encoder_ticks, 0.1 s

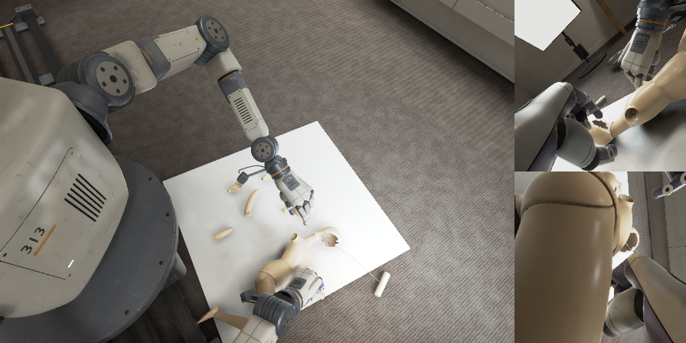R joints 54 16 -93 75 28 -27 -6, 574 57 31, 52 -6 -85, 12 99 0, 9, tips 15 30 124, 15 63 125, 6 45 63, -10 43 56, -22 42 51. L joints 33 68 -75 106 115 6 -55, 495 237 110, 36 -27 -89, -70 56 -45, 26, tips 15 -18 125, 15 -76 126, 6 -43 74, -10 -40 66, -21 -39 60. Torso joints 22. Base. Camera 428 -81 908, -9 47 -88, 97 24 3
2658,2232,989,2907,2366,1738,1978,9,15,30,124,15,63,125,6,45,63,-10,43,56,-22,42,51,2427,2827,1197,3254,3352,2118,1425,26,15,-18,125,15,-76,126,6,-43,74,-10,-40,66,-21,-39,60,22,0,0,2048

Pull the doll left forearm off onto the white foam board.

2658,2232,989,2907,2365,1738,1978,0,16,39,122,16,54,123,6,45,63,-10,42,56,-21,41,51,2455,2762,1151,3222,3430,2191,1321,26,15,-18,125,15,-76,125,6,-43,75,-10,-40,66,-21,-39,60,22,0,0,2048
